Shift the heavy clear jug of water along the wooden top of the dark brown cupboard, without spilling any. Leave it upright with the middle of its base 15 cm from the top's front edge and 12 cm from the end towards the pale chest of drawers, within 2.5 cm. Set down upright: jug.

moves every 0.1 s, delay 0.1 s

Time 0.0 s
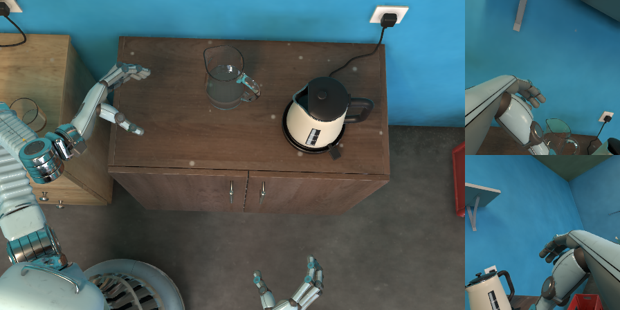C575 R532814263496543590590463521108t516523626i525655627m507655627r489656622l472656603e480864165 L452777351585552497496500400108t516477626i525345627m507345627r489344622l472344603e361799345

hold
Lt500501500i500499500
Lt500504499i500495497m500497498r500498499
Lt500508497i500490494m500492495r500494497l500497497
Lt500511494i500488492m500488493r500489494l500493493
Lt500509494i500491494m500489493r500488492l500491490
Lm500493495r500491494l500492491
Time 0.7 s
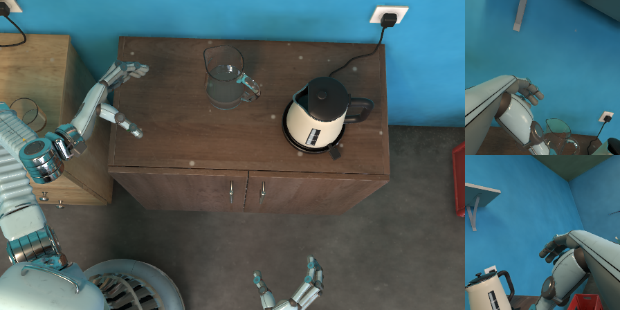C575 R532814263496543590590463521108t516523626i525655627m507655627r489656622l472656603e480864165 L452777351585552497496500400108t516486623i525335621m507337622r489338619l472342601e361799345

Ll499495494
Li500499499l499496495
hold
L502502504500501500500l499497496
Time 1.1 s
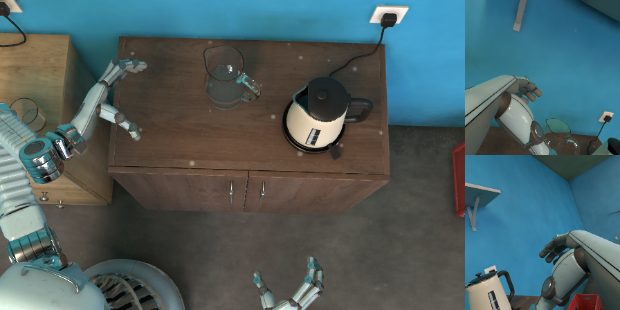C575 R532814263496543590590463521108t516523626i525655627m507655627r489656622l472656603e480864165 L452777351585552497496500400108t516490619i525330618m507330618r488329613l472336594e361799345

L505506511499502499500
L509513520498504498500
L513520528497506498500
L516526532497508497500
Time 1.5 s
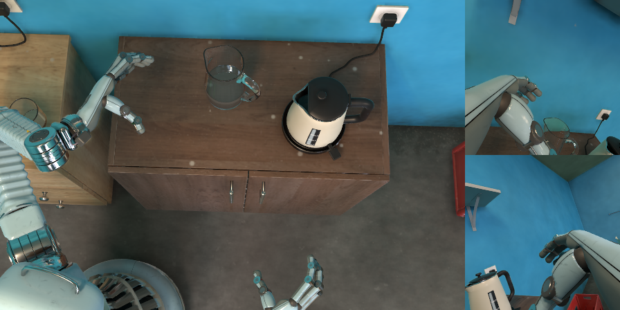C575 R532814263496543590590463521108t516523626i525655627m507655627r489656622l472656603e480864165 L455781357586551492491498400108t516491619i525330618m507330618r488329613l472336594e360804344

L517532534498508496500
L515536535498508494500
L514538534498508493500e494538486
L512539533499507494500
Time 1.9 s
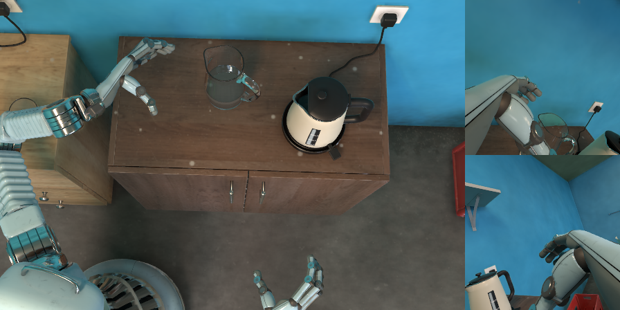C575 R532814263496543590590463521108t516523626i525655627m507655627r489656622l472656603e480864165 L463795372587545478478495403108t516491619i525330618m507330618r488329613l472336594e357821341

L510540532500507494500
R500500499 L509541533499506493500
L508541533499506493500
L508539532499506494500
